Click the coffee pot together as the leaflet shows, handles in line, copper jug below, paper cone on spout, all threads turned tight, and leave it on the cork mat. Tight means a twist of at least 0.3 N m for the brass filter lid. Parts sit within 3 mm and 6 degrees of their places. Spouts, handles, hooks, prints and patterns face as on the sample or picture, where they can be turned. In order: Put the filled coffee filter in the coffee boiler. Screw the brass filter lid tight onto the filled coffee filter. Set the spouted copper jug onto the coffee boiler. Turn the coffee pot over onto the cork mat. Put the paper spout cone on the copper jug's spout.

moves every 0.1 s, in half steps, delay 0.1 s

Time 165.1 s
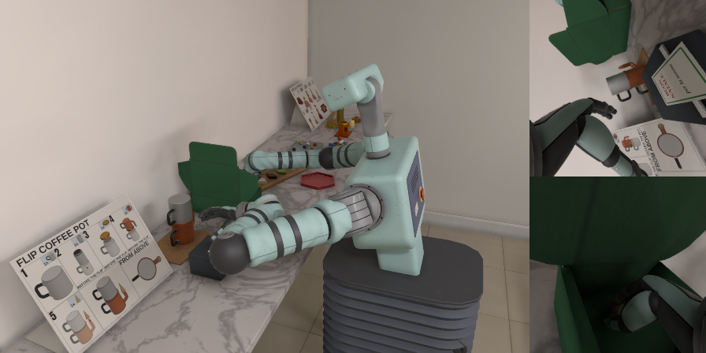C524 R463705635503596473400500491010t513527605i518548606m504551606e559664656 L451669537415545474535513407081t512513602i518408603m503407604e476638456

Rt500503499i500498499m500499499
Rt500508498i500497498m500498499
Rt500508498i500499498m500499499
Rt500505499i500499500m500498500
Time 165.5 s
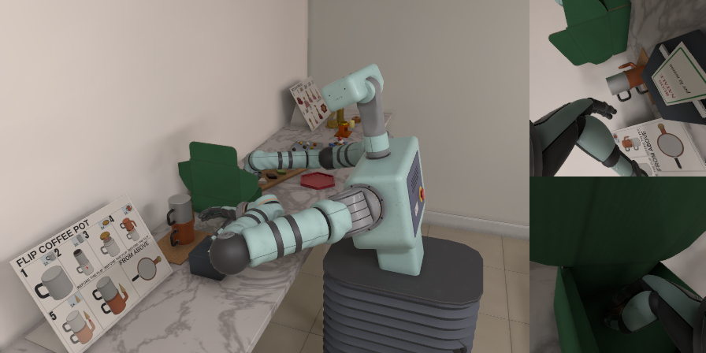C524 R463705635503596473400500491008t513528604i518546605m504551605e559664656 L451669537415545474535513407081t512513602i518408603m503407604e476638456

Ri500499500m500497499
Ri500498500
hold
Rt500505499
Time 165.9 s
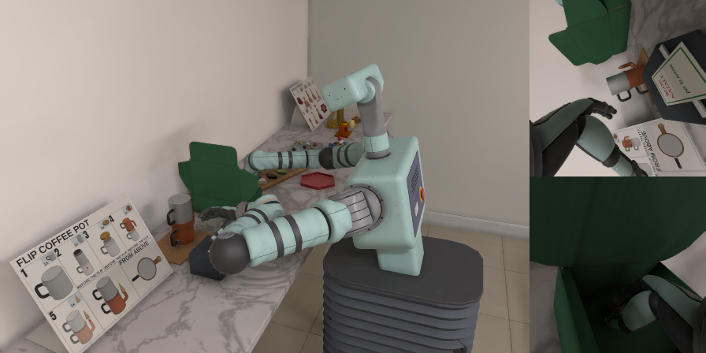C524 R463705635503596473400500491008t513528604i518546605m503551605e559664656 L451669537415545474535513407081t512513602i518408603m503407604e476638456

Ri499498499
Rm500496499
R502498499t500506498
Ri500498499
hold
